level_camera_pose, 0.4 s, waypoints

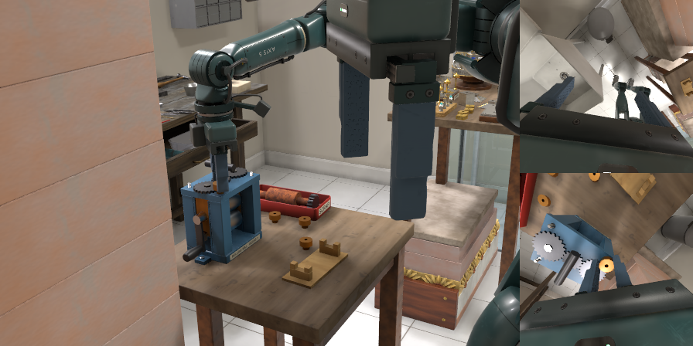R -90 399 1041, 1 100 0, 28 0 -96, 25. L 75 146 400, 0 100 0, -12 0 99, 110. Base. Camera 561, -2 35 94, 100 4 0
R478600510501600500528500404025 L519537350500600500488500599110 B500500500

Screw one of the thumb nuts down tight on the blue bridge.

R477600510500600500444500417000
